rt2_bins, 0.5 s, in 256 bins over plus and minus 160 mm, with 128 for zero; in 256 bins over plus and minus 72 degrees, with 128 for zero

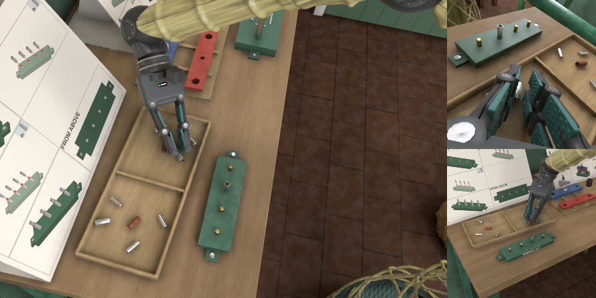R 793 63 37, -67 51 -54, 61 79 0, 16. Camera 556 418 755, 19 -47 -86, -86 -50 9

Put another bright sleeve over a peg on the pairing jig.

0 128 128 128 128 128 128 254
